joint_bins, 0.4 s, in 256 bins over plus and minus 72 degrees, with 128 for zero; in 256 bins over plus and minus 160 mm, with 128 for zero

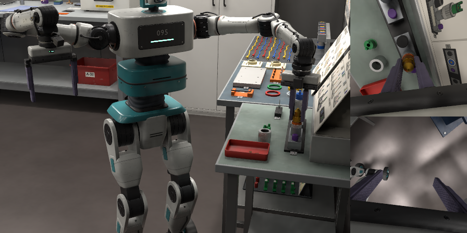R joints 11 104 5 103 108 -103 14, 341 -487 246, 0 0 -100, 0 -100 0, 128. L joints 99 33 -107 53 104 -85 144, 608 321 110, 0 0 -100, 81 59 0, 29. Torso joints 388. Base. Camera 1883 -815 771, -83 42 -37, 45 89 -1

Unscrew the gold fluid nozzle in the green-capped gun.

128 128 128 128 128 128 128 255 128 128 128 129 127 128 141 80 128 128 128 128
